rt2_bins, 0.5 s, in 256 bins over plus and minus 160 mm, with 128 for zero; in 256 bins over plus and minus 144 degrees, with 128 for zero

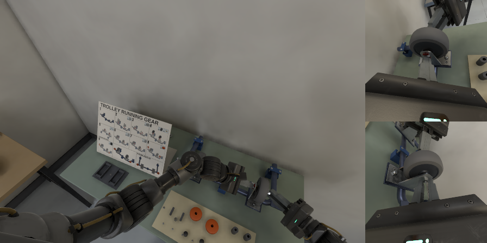R 424 -302 135, 76 62 -21, 36 -12 93, 12. L 450 -215 136, 7 -82 -56, -83 26 -49, 0. Base. Camera 129 13 816, 68 10 -73, 15 -99 0

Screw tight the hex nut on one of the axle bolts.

0 128 128 128 145 169 136 255 128 128 128 128 128 128 255 128 128 128
